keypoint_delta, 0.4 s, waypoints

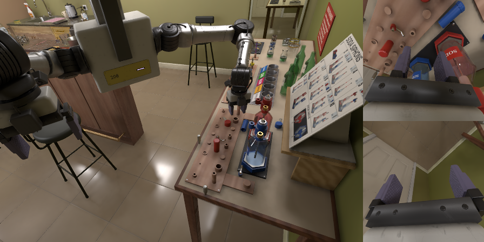R -301 266 287, 0 100 0, 90 0 44, 94. L 205 587 742, 0 100 0, 99 0 13, 47. Base. Camera 751, -7 65 76, 99 10 0

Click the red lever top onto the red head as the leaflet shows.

R500500500 L478615581498501509502501490
